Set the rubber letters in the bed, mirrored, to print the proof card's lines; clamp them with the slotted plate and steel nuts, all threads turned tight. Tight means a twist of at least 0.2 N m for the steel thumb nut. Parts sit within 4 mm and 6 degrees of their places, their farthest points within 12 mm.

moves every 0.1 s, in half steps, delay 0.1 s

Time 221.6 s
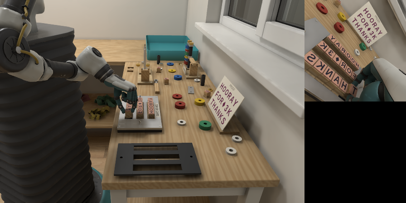C528 R481607433513596474599488503009t515530624i516561625m507545563r490543556l478542551e415538377

R495502503
R495500503499500502500
R499502502499500510500
R505504504499500516500
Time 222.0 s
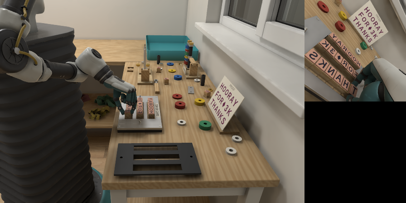C528 R480608433512596474599489503008t515530624i516562625m507545563r490543556l478542551e414538377

R508506502499500516500
R506504502498500514500
hold
R499498504
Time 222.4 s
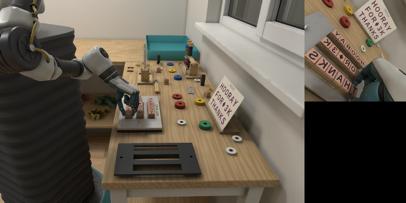C528 R481609433501596474600500503008t515530624i516562625m507545563r490543556l478542551e423537376

hold
hold
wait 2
R501500504
hold
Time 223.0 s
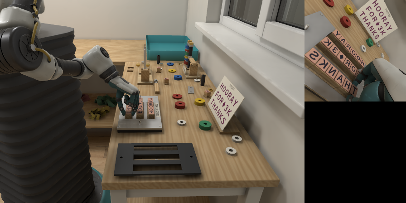C528 R481609433501596473600500503008t515530624i516562625m507545563r490543556l478542551e424537376

R501500504
R501500504
hold
Rt503513496
R499498502
hold
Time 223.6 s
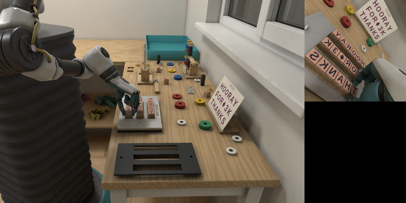C528 R481610433501596473600500503008t515530624i516562625m507545563r490543556l478542551e424538376

hold
R499498504
hold
R499498502
R499498502
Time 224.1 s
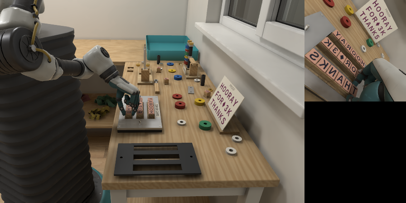C528 R481609433501596473600500503008t516530624i516562625m507545563r490543556l478542551e424537376

hold
hold
Rt501509498i501492498
Rt500502500i500498500
Rt500498500i500502500
Rt500497500i500503500
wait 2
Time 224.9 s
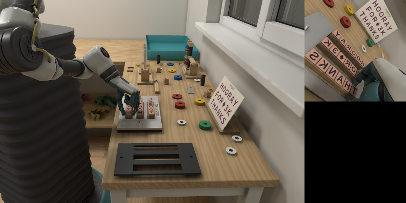C528 R481609433501596473600500503012t515528624i516564625m507545563r490543556l478542551e424537376

R499492504
R501474504i500501500
R510460517502496501500i500502500m500499503r500498502l500499502
R530456548502484501500i500502500m500499507r500499504l500499503
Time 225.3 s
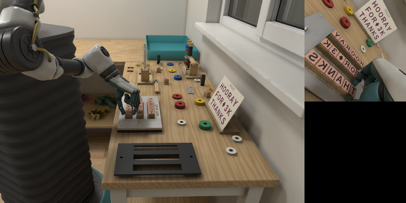C528 R481608433501596474600500503013t515527624i516565625m507545563r490543556l478542551e425536375

R551462582504472501500m500498507r500498507l501498505
R566472603504464501500i500501500m499500506l501499503
R574482609506460502500t500499500m499500505r500500504l501498504
R577488608506456502500m500500502r500500502
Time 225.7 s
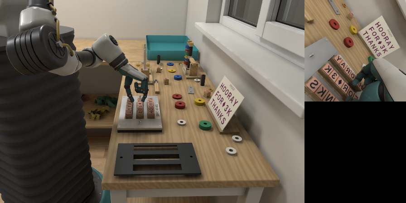C528 R491601447504597477598500520014t515526624i516567625m507543571r490541562l478540556e440538378

R580490605506452502500m500500502r500500502l500499503
R581494601508448502500
R586496598508444502500r500500502
R591498593509436505500r500499501
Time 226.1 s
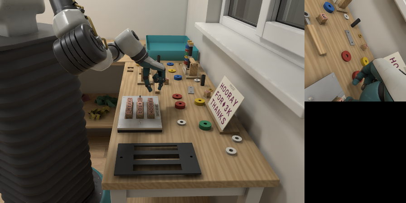C528 R507599469509598483586501551015t515526624i516568625m506543573r490541565l478539559e461538387

R593496581508432507500r500499501
R576494553507440506500
R560496530505452506500
R551498517505456506500
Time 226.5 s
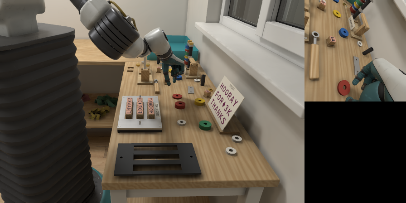C528 R525599485511599492556501583015t515526624i516568625m506543574r490540566l478539559e479529396

R550496515505456506500
R544496505503456503500
R540496493503460505500
R537498482501460504500
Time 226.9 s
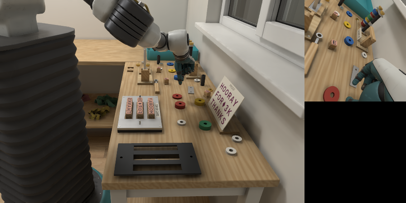C528 R536599488509600497528500596015t515526624i516568625m506543574r490540566l478539559e487523401

R535496481501460504500
R531496480500458506500
R530494467500454508500
R532494447500448508500
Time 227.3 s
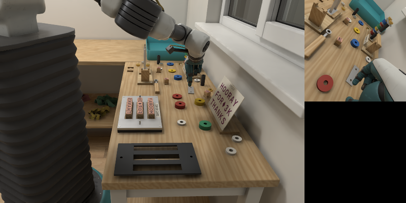C528 R544599484506600500500500600015t515526624i516568625m506543574r490540566l478539559e491521406

R531494438500448506500
R520496447501458504500
R509498463499472504500
R502496480498486501500
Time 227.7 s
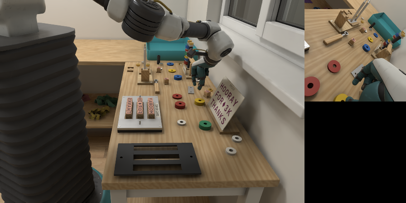C528 R550598473501600502467499595015t515526624i516568625m506543574r490540566l478539559e494524415

R497496495
hold
hold
hold
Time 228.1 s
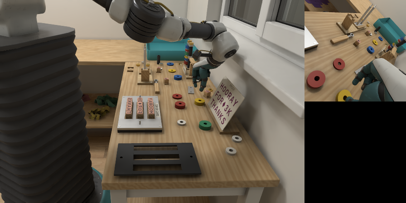C528 R551598471500600501462499592015t515526624i516568625m506543574r490540566l478539559e494525418

hold
R496496499
R494494498
hold
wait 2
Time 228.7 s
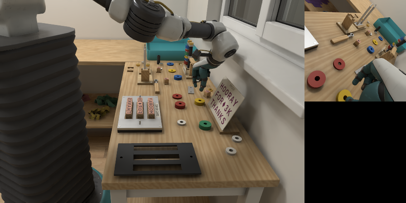C528 R551598470500600501462500592015t515526624i516568625m506543574r490540566l478539559e494525417

B498500498
B489502489
B476506476
B462510462
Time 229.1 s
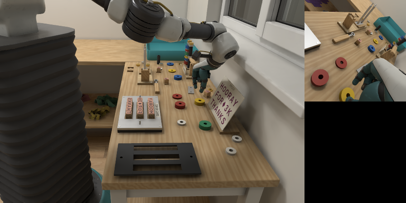C528 R550599466500600500464500593015t515526624i516568625m506543574r490540566l478539559e493525415

B451513451
B443515443
R493492496 B440517439
B441517440
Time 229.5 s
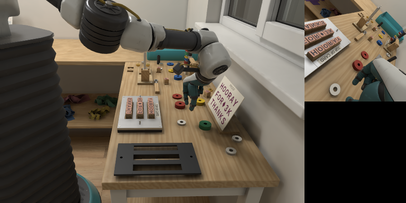C528 R532598424500600501477499597015t515526624i516568625m506543574r490540566l478539559e472524385

B445515444
B454512453
B465509464
B478506477
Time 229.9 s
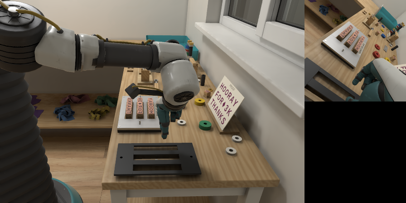C528 R509597385501600501493499600015t515526624i516568625m506543574r490540566l478539559e442525355

hold
hold
hold
hold
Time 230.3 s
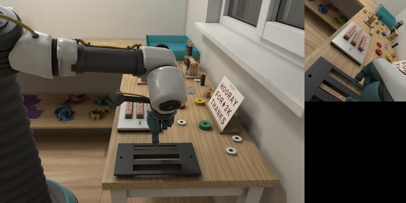C528 R505598380500600501496499600015t515526624i516568625m506543574r490540566l478539559e434525350

hold
hold
hold
hold
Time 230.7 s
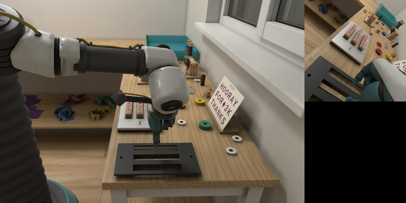C528 R505598379500600501496499600015t515526624i516568625m506543574r490540566l478539559e434524349

hold
R500496506
R501496511
hold
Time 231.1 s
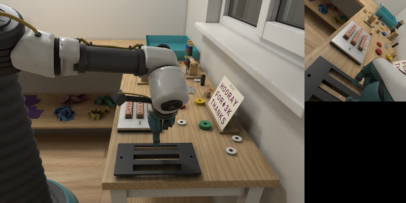C528 R505598380500600501496500600015t515526624i516568625m506543574r490540566l478539559e434525349

hold
R498494501498500499500
hold
hold
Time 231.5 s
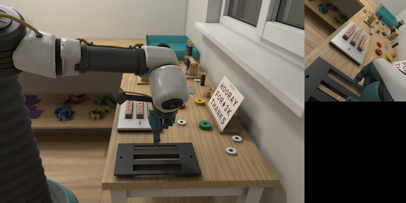C528 R505598381500600500495500600015t515526624i516568625m506543574r490540566l478539559e434525350

Rt500499501i499502501m500500501
Rt499491502i500511502m500499510r500499505l501500501
Rt499478502i502524502m498512533r499501524l501498514
Rt500469499i502528499m497542547r497526550l499510538
Rt501471497i505526496m498555539r497554549l493541547
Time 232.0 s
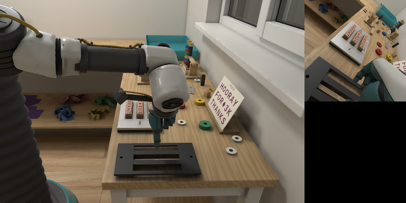C528 R505598381500600500495500600030t514517626i516580628m506543587r490538574l479538563e434525350

Rm500545518r498564529l492562529
Rm501525502l494551507
Rm500513499r501517498l499527494
Rr500506498l501509496
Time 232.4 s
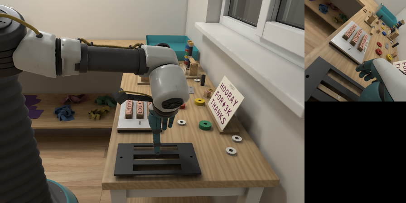C528 R505598381500600500495500600096t515488623i520605624m504598626r487601623l472593607e434525350

Rr500503499l500505497
Rt500504501i500497501m500497500r500498500l500499500
R498500501t500517501i500483501m500487500r500487500l500490504
R498506501i500483501l500494503
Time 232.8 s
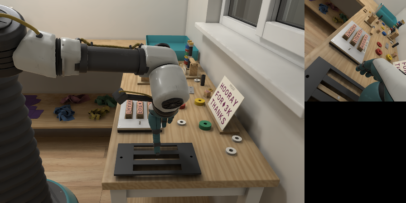C528 R505598381500600500495500600096t515488623i521605624m504605625r487606621l472600604e434525350

R496516501m500488500r500488500l500496502
R496526501t500505500i500498500m500497500
R496534499t500501500i501500500m500496500
R498538499
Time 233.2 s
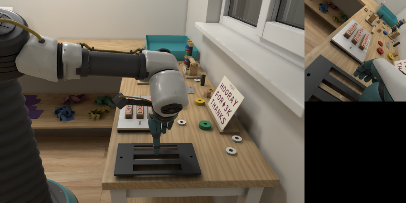C528 R505602381500600500495500600070t515505624i520589625m504591625r488590622l473591608e434528352

R498540501
R497540503
R496532501500500500500
R496520501
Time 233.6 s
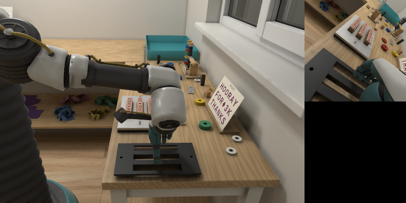C528 R506610380500600500495500600069t516505624i521589625m504589625r488589622l473591609e436533360

R496512501
R495506503
R495502503
hold
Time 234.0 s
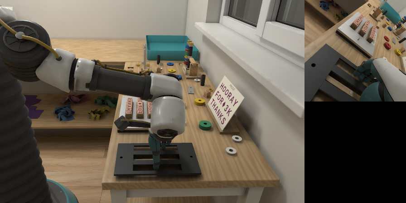C528 R505615381500600500495500600069t516505624i521589625m504589625r488589622l473591609e438534365

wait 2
Rm500501500
R496494501
R494492500
hold
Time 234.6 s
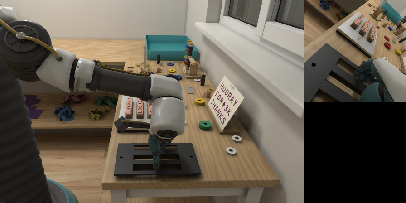C528 R506615380500600500495500600069t516505624i521589625m504589625r488589622l473591609e438534365

hold
hold
Rt499506500i500493500m500492500r500492500l500494501
Rm500489500r500489500
Rt500506500i500494500m500495500r500495500l500495500
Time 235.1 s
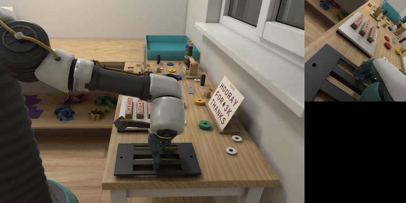C528 R505615380500600500495500600063t515508624i521585625m504585625r488585622l473587609e437534364

Rt500505500i500494500r500496500l500496500
Ri500498500r500500499l500494500
Rt500509500i499497500m500498500r500499500
Rt501513499i499495500m500497500r500499500
hold
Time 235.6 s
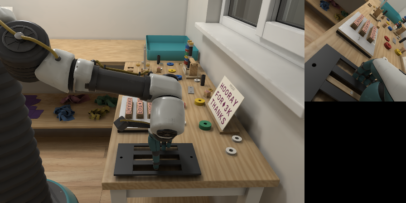C528 R505615380500600500495500600057t515510624i521582625m504583625r488582621l473580609e437534364

Ri500493500m500496500l500499500
Rt500511499m500495499r500498500
Ri500492499
hold
R496490501
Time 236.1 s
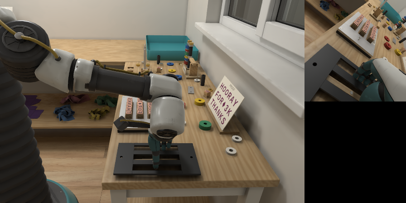C528 R505615380500600500495500600056t515511624i521582625m504582625r487581622l473578609e437534364

R496476501
R496458505500502500500
R494444515500510500500
R490438528500518500500
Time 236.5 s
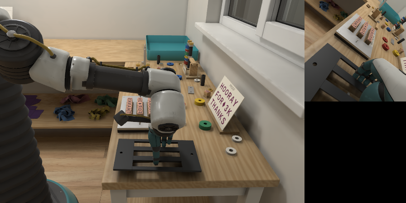C528 R505610381500600500497500600056t515511624i521581625m504582625r487581622l473578609e436533360

R483450551498534499500
R479468573500548500500
R475484586502554501500t499512499i500494500r500498500
R477490585500554500500
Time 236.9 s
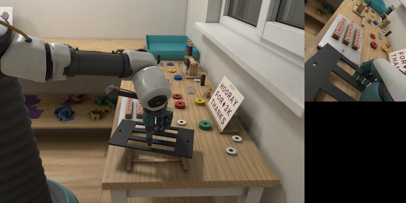C528 R502602392500600499523501597056t515511624i521581625m504582625r487581622l473578609e429526345

R480494584500552500500
R480496584502552499500
R480496582502552499500
R480496582501554498500
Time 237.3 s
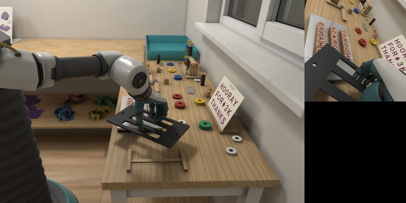C528 R498602409499600500556500583056t515511624i521582625m504582625r487581622l473578609e422533344

R481496588500560500500
R478496598498566499500
R476496603498568499500
R475498605498570499500
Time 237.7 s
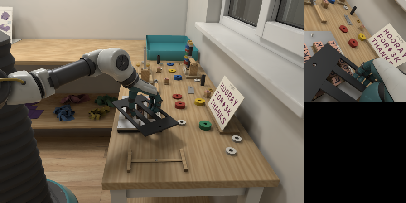C528 R494601427499600500586500552056t515511624i521581625m504582625r487581622l473578609e411555362

R475502599498566499500
R479504586498556499500
R485510560498540499500
R490518533498522499500
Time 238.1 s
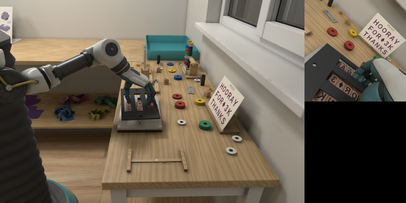C528 R489602446500600500599500511056t515511624i521582625m504582625r487581622l473578609e399567397

R495518511
R498510501
R498500499500500500500
hold
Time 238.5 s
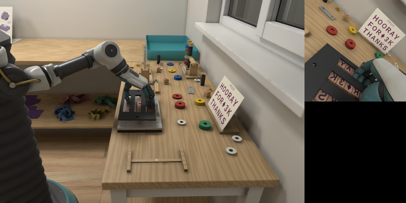C528 R489606448500600500600500505056t515511624i521581625m504582625r487581622l473578609e397567404

hold
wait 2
R500498500
hold
hold
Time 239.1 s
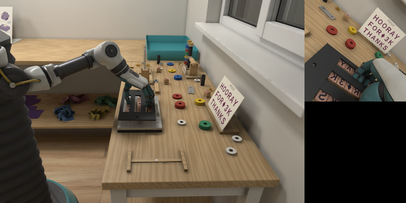C528 R489606448500600500600500505056t515511624i521581625m504582625r487581622l473578609e397567404

R498496499
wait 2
Rt499509500i500495500m500497500r500499500
Rt500503500i500498500m500499500
Rt500499500i500501500m500501500r500501500l500501500
Rt500497500i500503500m500503500r500503500l500504500
Rt500495500i500505500m500505500r500506500
Ri500505500m500505500r500506500l500507500
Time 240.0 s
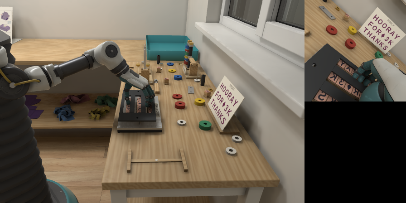C528 R489606448500600500600500505059t514509624i521583625m504583625r487582622l473580610e397567404

Rt500498500l500506500
Ri500504500
Ri500504500
R499488502i500504500l500502500
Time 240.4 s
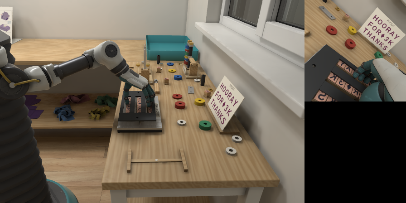C528 R489606448500600500600500505066t514505624i521585625m504588625r487588622l473587609e397567404

R500480500t501500500i500505500l500503499
R500480500i500502500
Ri500499500
R498496501
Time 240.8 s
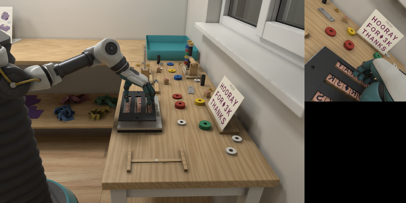C528 R489603448500600500600500505068t515505624i521590625m504588625r487588622l473590609e398567404

hold
hold
Rt500499500i500502500
Rt500489500i500513497m500508499r500503499
Rt497475495i500528490m500517496r500514497l499507497
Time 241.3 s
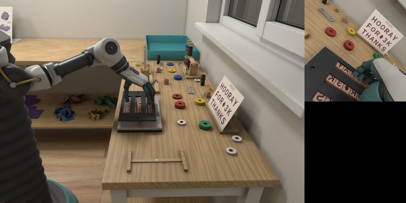C528 R489603448500600500600500505069t515505624i521589625m504588625r487588622l473590609e398567404

Rt498466487i500531487m500534488r500528492l498520490
Rt500470484i500527486m500533486r501531489l498527483
Rt500482487i500516489r500528486l499524481
Rt502493493i500508494m501511493
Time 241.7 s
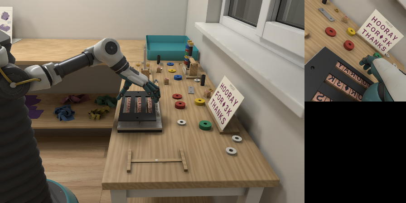C528 R489603448500600500600500505096t514468612i521625611m503624613r488618613l470613596e398567404

Rt501497496r500509494
Rt501499498l499504496
R498504501m500501499l499504496
R498516501501500498500l499504496
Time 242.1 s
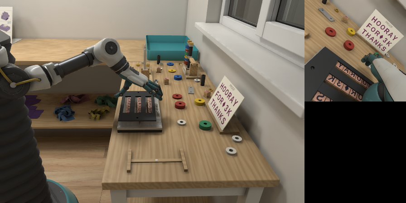C528 R489603448500600500600500505096t515464606i521629607m504630609r488631605l471621588e398567404

R496526499501502496500l499503496
R496528499501502496500
R498520499501500496500
hold
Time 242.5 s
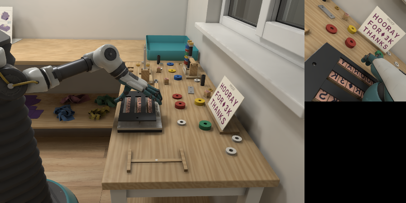C528 R489609448502600500600498504096t515464606i521629607m504631608r488631605l470623585e396568403

R498500501
hold
hold
Rt500507507i500488510m500488510r500487510l502489511
Rt500512510
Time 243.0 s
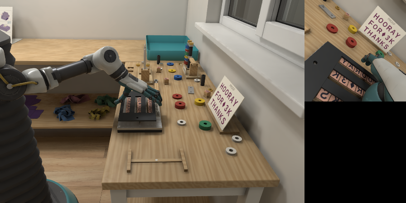C528 R489609448502600501600498505096t515464606i521629607m504630608r488631605l470623586e396568403

Ri500488510m500487510r500487510l501494506
Rt500507505i500494504m500494504r500495504l500497502
Rt500499499i500497501m500499500r500499500l500498501
Rt500502500i500495501m500498499r500497501
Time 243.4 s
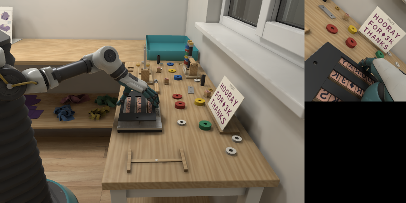C528 R489609448503600501600497505096t515471614i521619617m504619619r488618615l472611597e396568403

Rt500508503i500493502m500497499
Rt500512506i500493503m500496501r500498501
Rt500512506m500496502l499502499
Rt498510504i500490505m500493503r500497501l499500500
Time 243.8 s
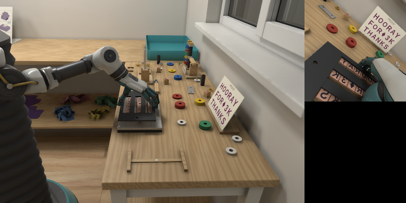C528 R489609448502600501600498505096t516475615i521619616m504618618r488618615l473608600e396568403

Rt497507503i500488505m500491503
R500498500i500487506r500495502
Rt496506502m500490503
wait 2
R498496501
R498494501t495505502r501495502
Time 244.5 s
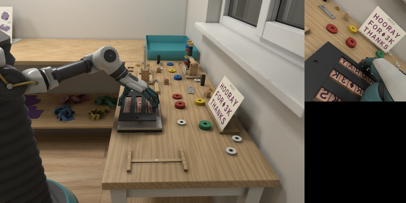C528 R489609448502600501600498505096t516476617i521619617m504619618r487619615l472608600e396568403

R502492501
R506490502
R508492502498498499500
R506496502
R504500501t498505501r500494502
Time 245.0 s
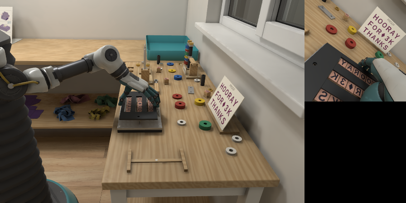C528 R490608448502600500600498505096t514475617i521618617m504618619r488618615l472608600e397568403

R500502500
R498504499
R498506499
R498508499t495503501m501490503
